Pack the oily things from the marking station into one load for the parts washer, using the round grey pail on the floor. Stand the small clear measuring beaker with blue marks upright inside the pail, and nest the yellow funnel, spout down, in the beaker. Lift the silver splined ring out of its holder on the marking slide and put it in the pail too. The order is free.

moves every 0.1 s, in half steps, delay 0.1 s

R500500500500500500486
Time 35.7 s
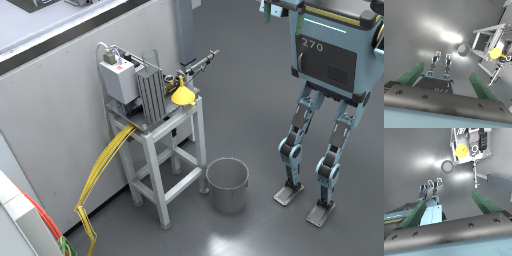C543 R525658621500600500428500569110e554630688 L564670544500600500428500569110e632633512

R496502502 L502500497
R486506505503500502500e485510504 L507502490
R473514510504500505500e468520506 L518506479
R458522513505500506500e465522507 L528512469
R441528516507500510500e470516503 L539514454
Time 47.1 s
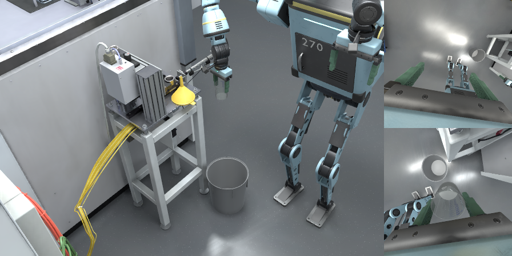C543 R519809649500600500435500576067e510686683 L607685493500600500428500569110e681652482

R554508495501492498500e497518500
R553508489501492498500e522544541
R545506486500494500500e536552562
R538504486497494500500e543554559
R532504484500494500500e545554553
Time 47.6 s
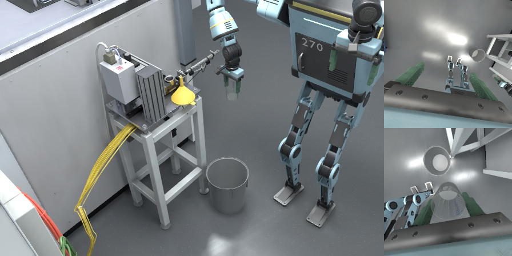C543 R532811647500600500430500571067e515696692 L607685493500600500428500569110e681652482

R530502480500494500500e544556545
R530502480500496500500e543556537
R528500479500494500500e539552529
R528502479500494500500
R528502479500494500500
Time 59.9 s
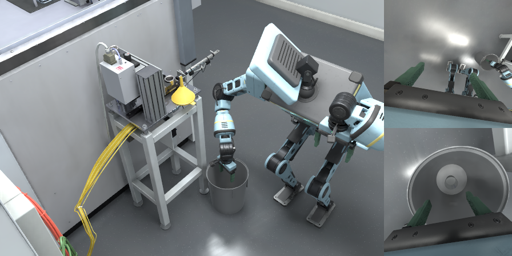C543 R519929606500600500441500581084e518832670 L607769493500600500428500569110e667751461

R514450458
R511464468
R508476479
R507488488
hold
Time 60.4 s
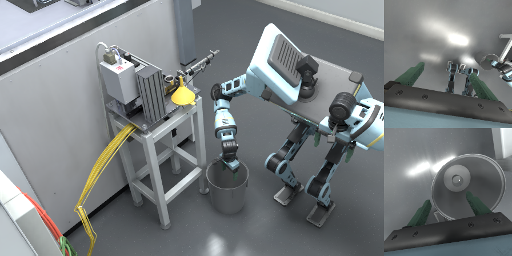C543 R522918598500600500441500581084e517832668 L607769493500600500428500569110e667751461

hold
hold
R498496499 L500496500
R498486499e494484498 L502488501e503486502
R498474499499500502500e494468498 L502474501e505472506
R498464499e497458498 L502464501e505462506
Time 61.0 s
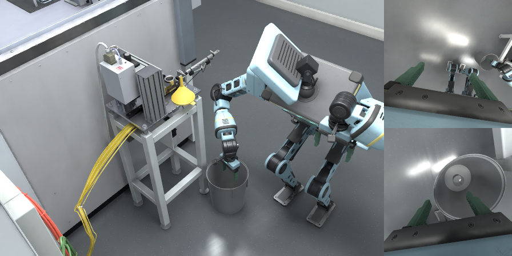C543 R522916597501600500441500581084e516831667 L607768493500600500428500569110e667750461

R500456500e498452499 L502456501e502458507
R498448499e496448499 L502446501499500502500e501452508
R500452500e498452499 L500452503e501456508
R500456500e500456500 L500458500e502458507
R500462500e503458500 L498462499e504460508
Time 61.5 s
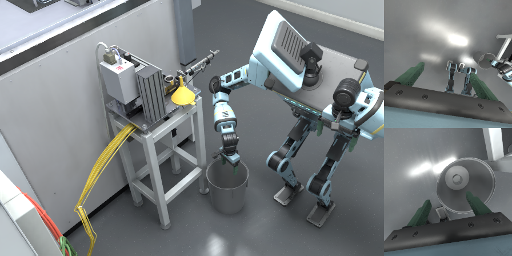C543 R522902596500600500441500581084e515816667 L608754494499600500428500569110e668736463

R500462500e503458500 L500462500e504458508
R500460500e501458498 L500460500e504458508
R500458500e500458500 L498460499e502458507
R500462500e501460498 L498462499e502462507
R500464500e501460498 L500462500e504462505
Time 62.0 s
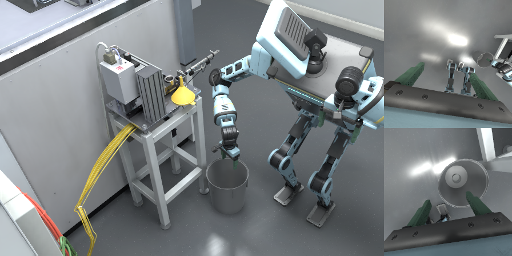C543 R522891596500600500441500581084e516804667 L607743493499600500428500569110e669725465

R501460498e500458500 L500460500e502458507
R500458500e500458500 L500458500e502458507
R500460500e500458500 L500460500e501460506
R502460501e498456499 L498460499e501458506
R502460501e498456499 L500462497501500498500e502458507
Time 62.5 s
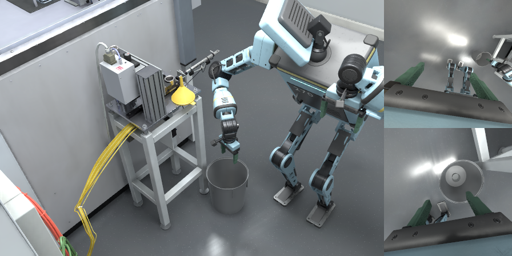C543 R522880596500600500441500581084e515793667 L607731493499600500428500569110e670713467

R500466503e501460498 L498468499e504462505
R502478501e502468497 L498478499e505470504
R503490502e501484496
R502498501 L501498498
hold
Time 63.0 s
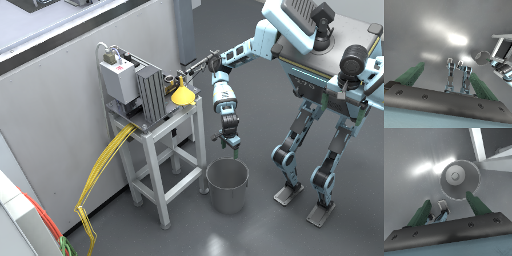C543 R522874597500600500441500581084e516786666 L607725493500600500428500569110e671707467

hold
hold
R499488502501500498478
R499476504504500498500
R497458510506502495500
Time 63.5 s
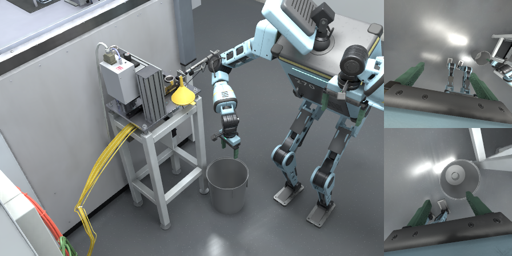C543 R522872597501600501441500581084e515785667 L607725493500600500428500569110e671707467

R497442515508504493500
R494422518510504493500
R494406525513504492500
R490398527513504492500
R487396530513506492500
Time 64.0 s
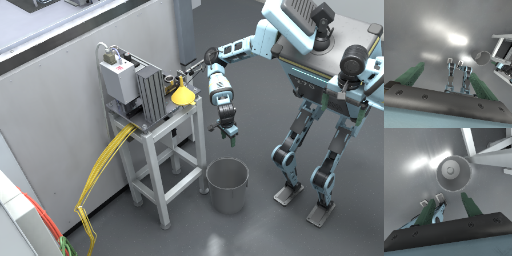C543 R521852602507599509444496583062e509773671 L607725493500600500428500569110e671707467

R482396531512506494500
R479398532511504496500
R475398534510504497500
R471400536507506498500
R465402537506506499500
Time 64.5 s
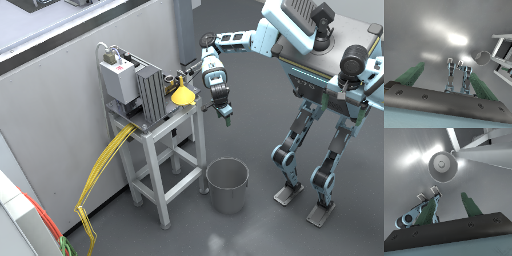C543 R516827610511598518447491585062e506759676 L607725493500600500428500569110e671707467

R461404536503504502500
R455408537501504506500
R450412540500504507500
R443418543496504509500
R439424542493504510500
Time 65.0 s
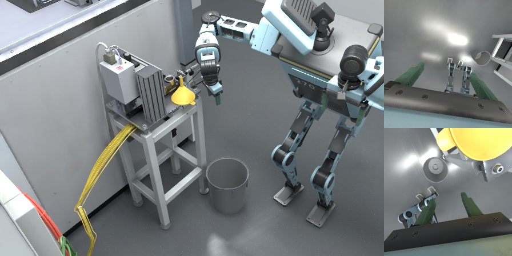C543 R503798621507598518452487587062e511729688 L607725493500600500428500569110e671707467

R433428543490502513500e551420535
R428432544488502516500e557430534
R421440546485504521500e559442531
R417448545482504521500
R416454543479502522500
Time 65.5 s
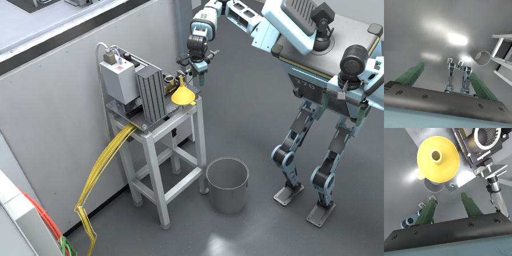C543 R483780633492600506457491590062e526711697 L607725493500600500428500569110e671707467

R417460541479502525500
R428470534482502521500
R443478527485502517500
R459486519489502512500
R474492511493500510500
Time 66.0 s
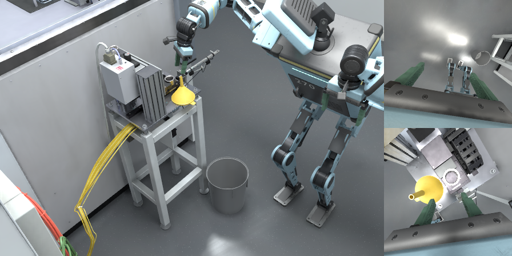C543 R464771643475596490459499591062e534709701 L607725493500600500428500569110e671707467

R489498504496500505500
hold
hold
hold
hold
R494504498
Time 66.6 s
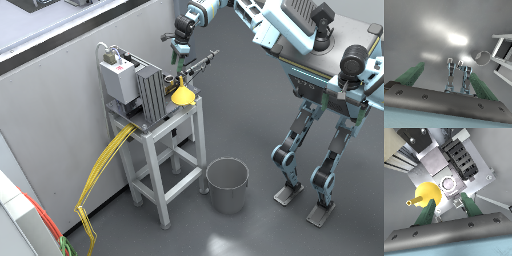C543 R461771644472595488459500591062e535709701 L607725493500600500428500569110e671707467

R486510495500498500500
R478518493
R473526493499498502500
R472532491499496502500
R473536493
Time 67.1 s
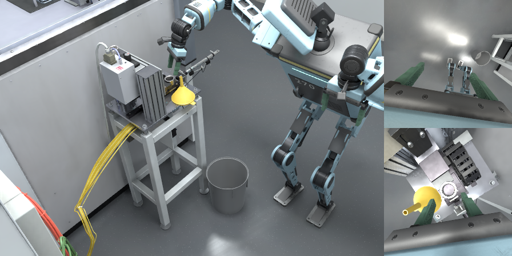C543 R456775642472595487458500591062e531712700 L607725493500600500428500569110e671707467

R480538493499498502500
R488536496
R494528498
R497518500
R500512500
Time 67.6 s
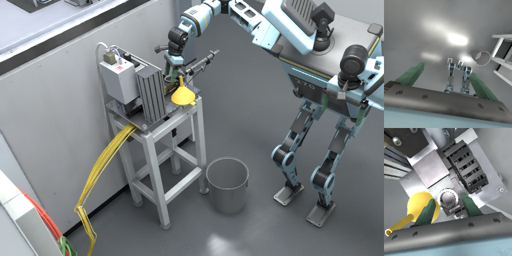C543 R452784641471595486456500590062e526715698 L607725493500600500428500569110e671707467

R500508500
hold
hold
R500500500500500500480
hold
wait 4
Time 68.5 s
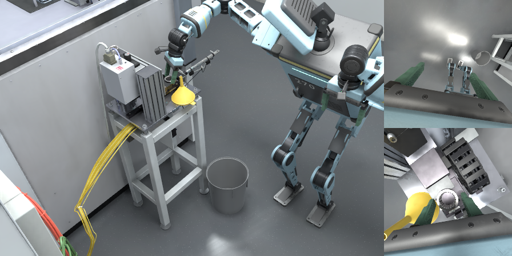C543 R452786641471595486456500590062e525716698 L607725493500600500428500569110e671707467

hold
hold
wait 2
R500494500500500500490
R500486500
R500472500
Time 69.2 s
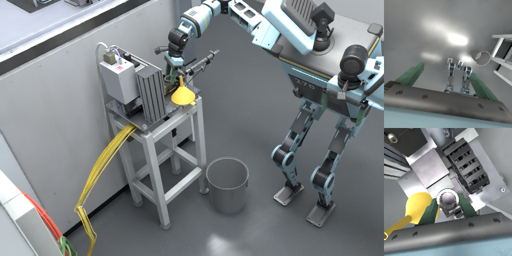C543 R452785641471595486456500590049e525716698 L607725493500600500428500569110e671707467

R503462500e506500505 L500500500
R506452499501502498500
R510448500501504496500
R517452500502508494500
R526462499503514490500
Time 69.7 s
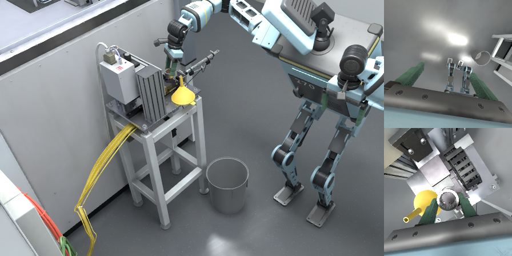C543 R454774641473595487458501591049e527715698 L607725493500600500428500569110e671707467

R536474499503520485500
R544484498505524484500
R550490497506528482500
R552496496507530480500
R552502494509530482500
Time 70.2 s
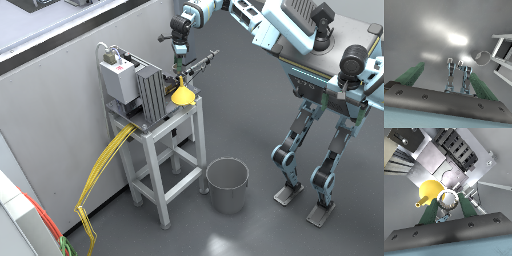C543 R465768640485599496480501598049e527712698 L607725493500600500428500569110e671707467

R552508494509530484500e494500495
R552512494511532486500
R553516492512532487500
R553520492513532490500
R552524491512532491500
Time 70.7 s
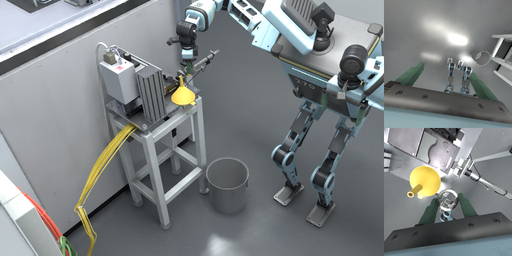C543 R480772639500600508510492599049e526710696 L607725493500600500428500569110e671707467

R550530490512532491500
R550536487513532492500
R550540487515534496500
R550546487514534498500
R548552486513532500500
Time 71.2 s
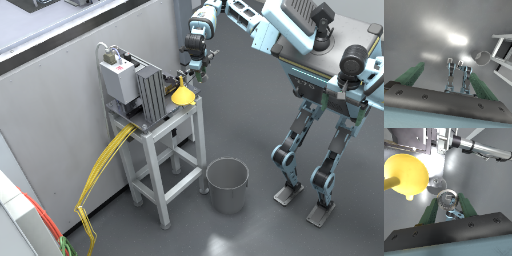C543 R494782635510598520539478589049e522711693 L607725493500600500428500569110e671707467

R543556485513532502500
R542560484514534505500
R543564482512534507500
R541568481511534508500
R539572481511534508500
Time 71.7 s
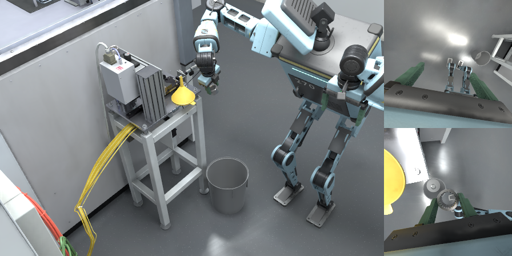C543 R507801630514595528568470567049e512726688 L607725493500600500428500569110e671707467

R537578480510534510500
R535582479509534512500
R535584479508532513500
R533584479507532515500
R531588478507532515500e502590474
